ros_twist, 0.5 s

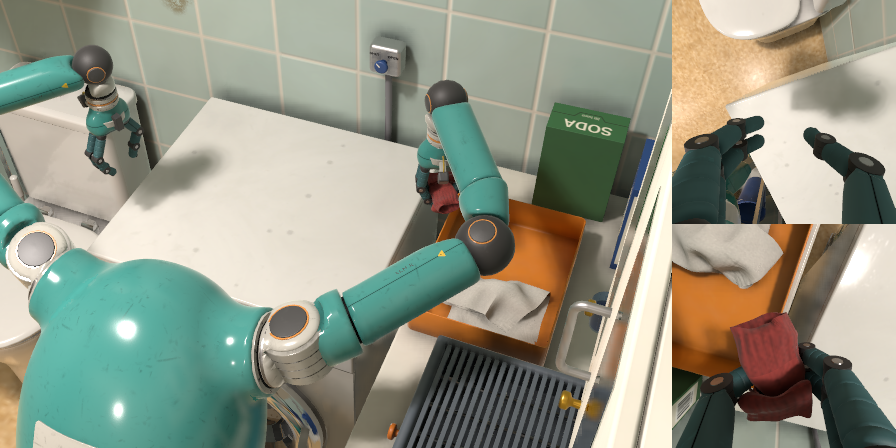R 560 -313 992, -1 0 -100, -37 93 0, 5, tips 0 -16 146, 12 5 146, -12 6 147. L 426 319 1005, 1 0 -100, 93 -38 1, 43, tips 0 30 146, 12 -30 146, -12 -29 147. Base. Camera -610 -613 2181, 63 28 -72, 38 -93 -3

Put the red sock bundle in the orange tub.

right_twist: {linear: {x: 0.082, y: -0.216, z: -0.021}, angular: {x: -0.01, y: 0.00, z: -0.66}}
right_gripper: {position: 0.000}
right_thumb: {thumb_x: 0.000, thumb_y: 0.000, thumb_z: 0.000}
right_index: {index_x: 0.000, index_y: 0.000, index_z: 0.000}
right_middle: {middle_x: 0.000, middle_y: 0.000, middle_z: 0.000}
left_twist: {linear: {x: 0.000, y: 0.000, z: 0.000}, angular: {x: 0.00, y: 0.00, z: 0.00}}
left_gripper: {position: 0.043}
left_thumb: {thumb_x: 0.000, thumb_y: 0.000, thumb_z: 0.000}
left_index: {index_x: 0.000, index_y: 0.000, index_z: 0.000}
left_middle: {middle_x: 0.000, middle_y: 0.000, middle_z: 0.000}
cmd_vel: {linear: {x: 0.000, y: 0.000}, angular: {z: 0.000}}
